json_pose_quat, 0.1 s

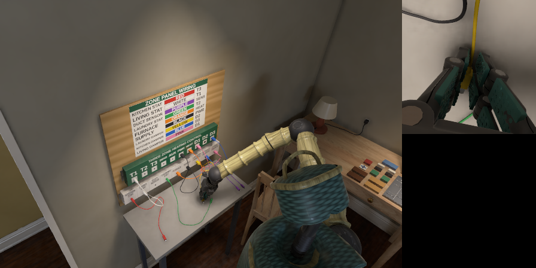R 711 30 36, 23 17 -96, -15 -97 -21, 12. Camera -235 454 1332, 72 -29 -63, -34 -94 5
{"arm": {"position": [0.711, 0.030, 0.036], "rotation": [0.096, -0.986, 0.085, -0.111], "gripper": 0.012}}

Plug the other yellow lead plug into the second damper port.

{"arm": {"position": [0.705, 0.024, 0.043], "rotation": [0.088, -0.987, 0.076, -0.107], "gripper": 0.000}}
